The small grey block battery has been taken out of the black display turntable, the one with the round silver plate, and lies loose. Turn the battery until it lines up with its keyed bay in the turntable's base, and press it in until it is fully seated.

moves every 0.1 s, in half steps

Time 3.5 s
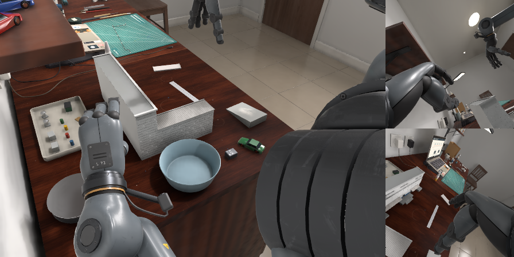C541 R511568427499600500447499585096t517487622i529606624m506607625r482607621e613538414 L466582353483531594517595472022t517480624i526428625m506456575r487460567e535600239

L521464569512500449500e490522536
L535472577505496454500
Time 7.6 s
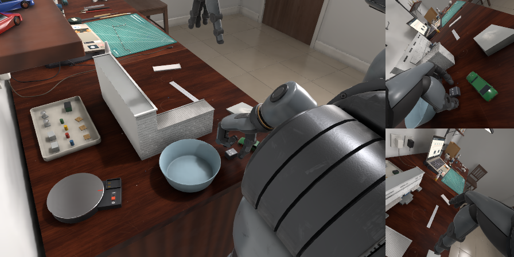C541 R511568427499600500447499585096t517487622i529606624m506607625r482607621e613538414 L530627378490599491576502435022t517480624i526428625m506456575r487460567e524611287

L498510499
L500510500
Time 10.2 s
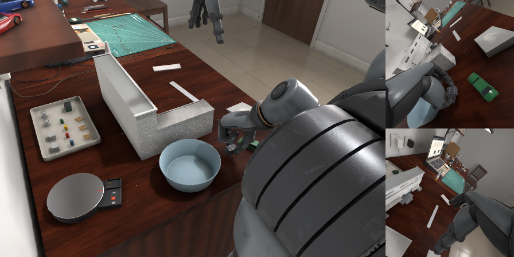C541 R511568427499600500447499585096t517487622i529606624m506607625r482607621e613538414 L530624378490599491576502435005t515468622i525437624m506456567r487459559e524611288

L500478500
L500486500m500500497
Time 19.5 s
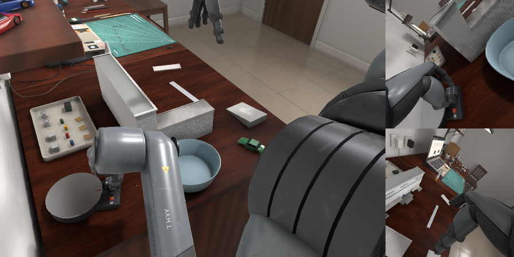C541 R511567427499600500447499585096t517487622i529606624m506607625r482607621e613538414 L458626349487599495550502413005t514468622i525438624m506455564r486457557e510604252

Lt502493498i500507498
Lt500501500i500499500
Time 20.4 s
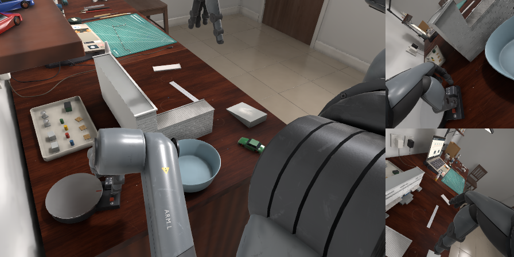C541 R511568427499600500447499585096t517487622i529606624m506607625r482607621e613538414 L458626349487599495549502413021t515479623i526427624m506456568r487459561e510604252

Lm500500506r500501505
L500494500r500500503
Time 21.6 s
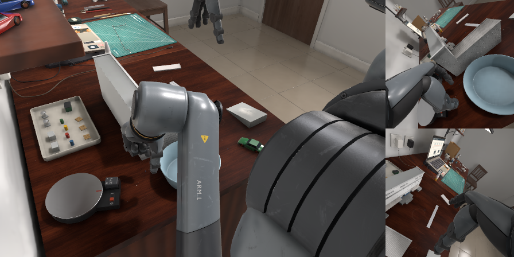C541 R511568427499600500447499585096t517487622i529606624m506607625r482607621e613538414 L481611353500599490553491416022t516480624i526427625m506456575r487460567e509607263

L523494509
L511496505499500497500
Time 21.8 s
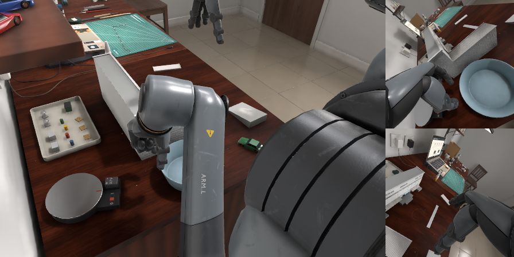C541 R511568427499600500447500585096t517487622i529606624m506607625r482607621e613538414 L483611355502599489554490416022t516480624i526427625m506456575r487460567e509608265

hold
hold
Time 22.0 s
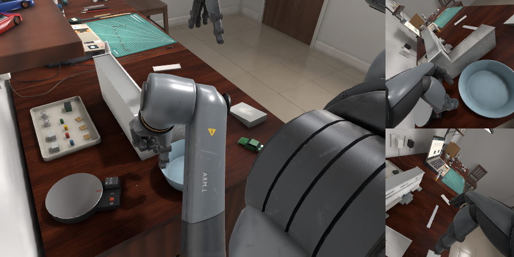C541 R511567427499600500447499585096t517487622i529606624m506607625r482607621e613538414 L484610355503599489554489416022t516480624i526427625m506456575r487460567e509608266

hold
hold
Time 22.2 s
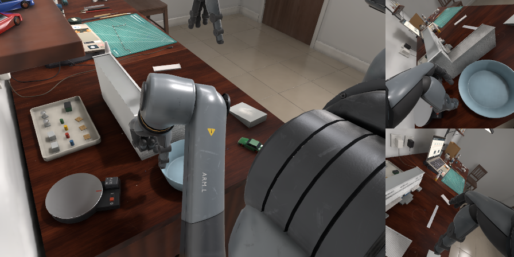C541 R511568427499600500447499585096t517487622i529606624m506607625r482607621e613538414 L484610355503599489554489416022t516480624i526427625m506456575r487460567e509608266

hold
hold
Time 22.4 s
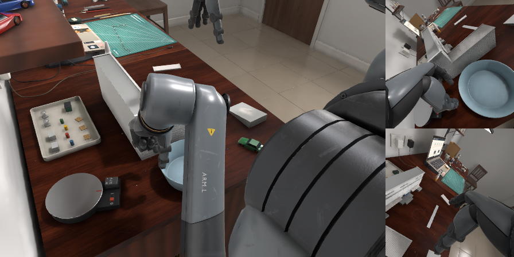C541 R511568427499600500447499585096t517487622i529606624m506607625r482607621e613538414 L484610355503599489554489416022t516480624i526427625m506456575r487460567e509608266

hold
hold
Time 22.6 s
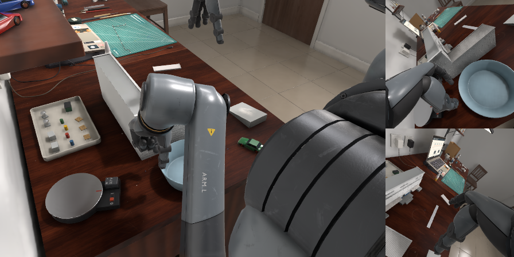C541 R511568427499600500447499585096t517487622i529606624m506607625r482607621e613538414 L484611355503599489554489416022t516480624i526427625m506456575r487460567e509608266

hold
hold
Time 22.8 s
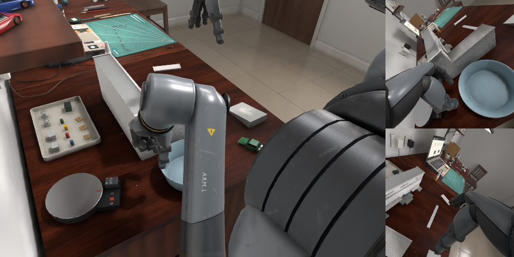C541 R511568427499600500447499585096t517487622i529606624m506607625r482607621e613538414 L484611355503599489554489416022t516480624i526427625m506456575r487460567e509608266

done
